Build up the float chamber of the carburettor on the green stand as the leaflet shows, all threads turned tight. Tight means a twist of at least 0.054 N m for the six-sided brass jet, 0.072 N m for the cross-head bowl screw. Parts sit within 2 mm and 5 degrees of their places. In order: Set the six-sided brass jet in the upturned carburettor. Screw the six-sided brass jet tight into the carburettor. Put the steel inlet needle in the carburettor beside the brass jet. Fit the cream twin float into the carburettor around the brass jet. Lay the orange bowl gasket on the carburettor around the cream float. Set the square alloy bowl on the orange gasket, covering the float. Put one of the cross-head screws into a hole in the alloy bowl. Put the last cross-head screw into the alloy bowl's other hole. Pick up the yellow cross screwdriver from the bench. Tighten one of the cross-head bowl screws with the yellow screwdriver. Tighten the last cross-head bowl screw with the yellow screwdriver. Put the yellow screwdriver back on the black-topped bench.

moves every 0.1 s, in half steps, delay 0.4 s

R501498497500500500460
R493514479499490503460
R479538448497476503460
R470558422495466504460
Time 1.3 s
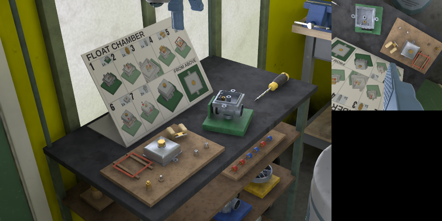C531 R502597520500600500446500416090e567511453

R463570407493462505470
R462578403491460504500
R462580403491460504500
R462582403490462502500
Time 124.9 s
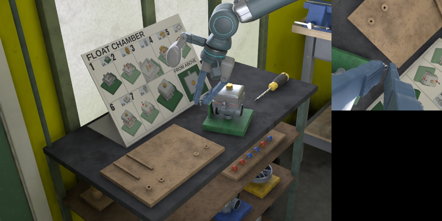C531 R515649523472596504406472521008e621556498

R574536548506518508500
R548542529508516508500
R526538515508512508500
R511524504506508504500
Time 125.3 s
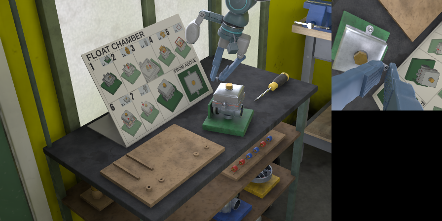C531 R532647542470595506409470527008e633553499

R504508500
hold
hold
hold
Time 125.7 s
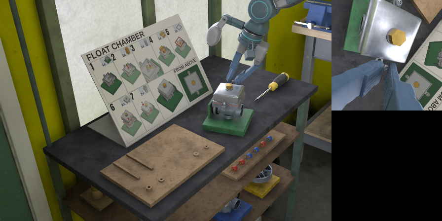C531 R540655548466593513414463534008e637552498

hold
hold
R501498497
hold
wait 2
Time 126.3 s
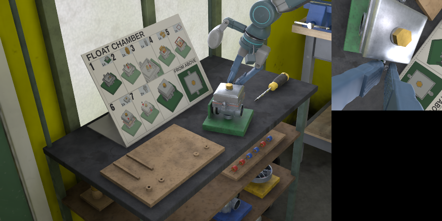C531 R541656548466593514414463535008e637552498

R502500499
R501502502
R501504502
R502504499
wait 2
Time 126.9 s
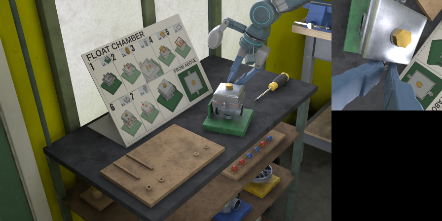C531 R541656547466593514414463535008e636552498

hold
R502500499
hold
R502502499
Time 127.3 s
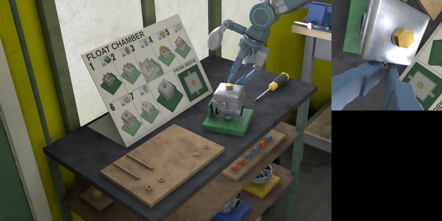C531 R540657548466593514414463535008e636552499

R502502499
R502502499
R502502499
hold
hold
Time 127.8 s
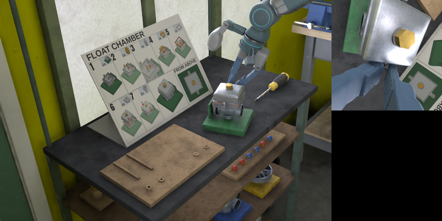C531 R540658548466593514414463535008e636552499

hold
R502500499
R502502499
hold
R502500499500500500505
hold
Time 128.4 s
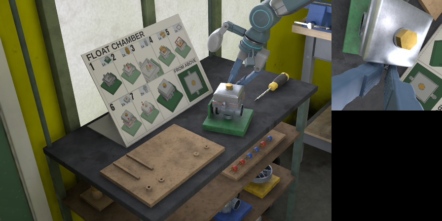C531 R540659548466593514414463535008e635552499

hold
hold
R502496499
R504490498
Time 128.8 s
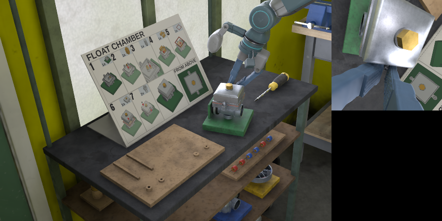C531 R540659548466593514414463535011e635552499

R505484498
R508476499
R510474498
R507480497
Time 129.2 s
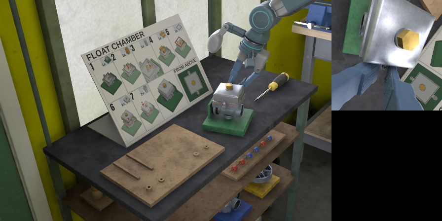C531 R540659548466593514414463535013e635552499

hold
hold
hold
R519486518491506495534
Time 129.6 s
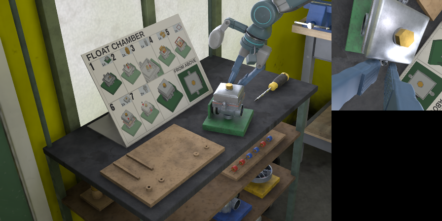C531 R542655547466593514414463535013e638551497

R537476540481514491500
R554484568477520497500
R566498585478524505500
R574508592476524506500
